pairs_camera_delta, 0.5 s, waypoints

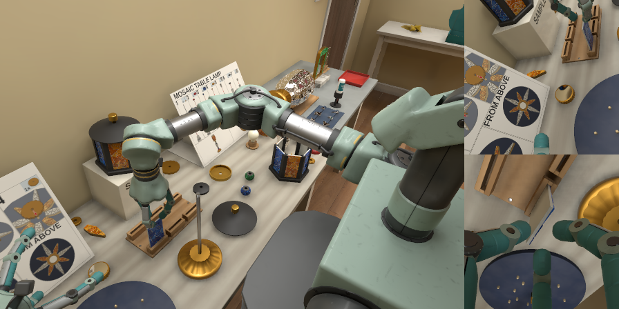R -206 164 819, -4 80 60, 83 37 -43, 24, tips 0 -20 147, 17 10 147, -17 10 146. L -327 214 570, 12 -33 94, 99 14 -8, 142, tips 0 82 147, 71 -41 147, -71 -41 147. Base. Camera 767, 4 -80 -60

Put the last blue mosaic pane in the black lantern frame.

R: position x=-1 y=+26 z=+20 grip=-8 thumb thumb_x=+0 thumb_y=+4 thumb_z=+0 index index_x=-4 index_y=-3 index_z=+0 middle middle_x=+3 middle_y=-2 middle_z=+0 | L: position x=+0 y=+0 z=+0 rotation rx=+0.0 ry=-0.1 rz=+0.1 | base forward=+0 left=+0 turn_left=+0.0
